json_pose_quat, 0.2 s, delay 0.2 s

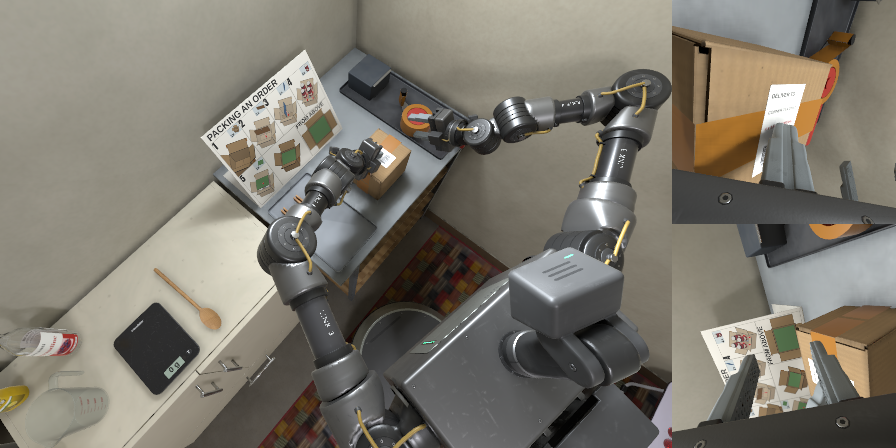R 576 -335 212, 84 16 -52, -51 -9 -86, 50. L 601 -222 141, 14 -76 -64, 12 -63 77, 0. Base. Camera 219 216 1036, 30 -20 -93, -62 -79 -2
{"right": {"position": [0.576, -0.335, 0.212], "rotation": [0.380, -0.670, 0.557, -0.311], "gripper": 0.050}, "left": {"position": [0.601, -0.222, 0.141], "rotation": [0.425, 0.901, 0.083, 0.041], "gripper": 0.000}, "base": [0.000, 0.000, 0.000]}

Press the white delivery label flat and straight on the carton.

{"right": {"position": [0.594, -0.361, 0.232], "rotation": [0.364, -0.679, 0.564, -0.299]}, "left": {"position": [0.577, -0.226, 0.147], "rotation": [0.420, 0.903, 0.084, 0.039]}}
